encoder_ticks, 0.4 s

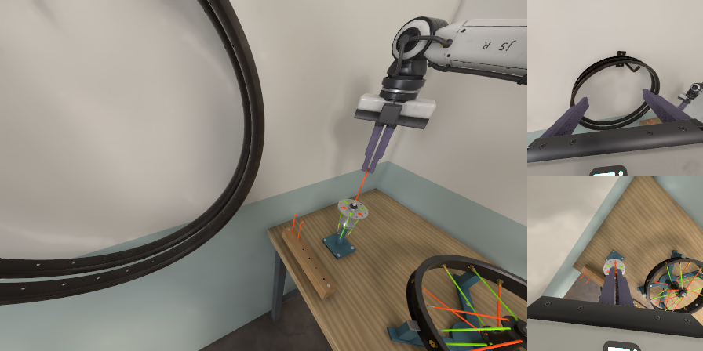R joints 123 29 -116 63 -61 96 61, 559 -249 1153, 0 0 -100, -54 -84 0, 4. L joints 51 143 52 85 -46 113 -126, 73 289 1564, 93 14 -34, 23 -94 26, 128. Torso joints 403. Base. Head 3 34. Camera 158 4 1391, 82 4 -57, 5 -100 0
3446,2378,726,2761,1356,3137,2745,4,2633,3679,2634,3015,1527,3332,610,128,403,0,0,2048,2080,2440

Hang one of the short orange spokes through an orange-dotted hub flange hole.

3425,2393,721,2797,1344,3102,2759,0,2633,3679,2634,3015,1527,3331,610,128,403,0,0,2048,2081,2439
